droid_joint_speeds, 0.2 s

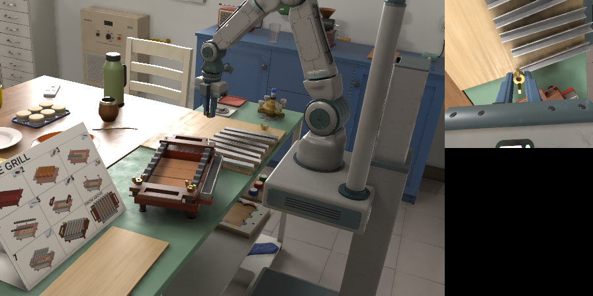R joints 11 19 3 119 -2 42 -82, 475 -59 172, 0 0 -100, -97 25 0, 18. Torso joints 501. Base. Camera -164 1429 802, 33 -84 -43, -92 -39 7

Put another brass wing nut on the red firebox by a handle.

[-0.06, 0.06, 0.21, -0.10, -0.07, 0.02, -0.42, 1.00, 0.000, 0.000, 0.000, 0.00]
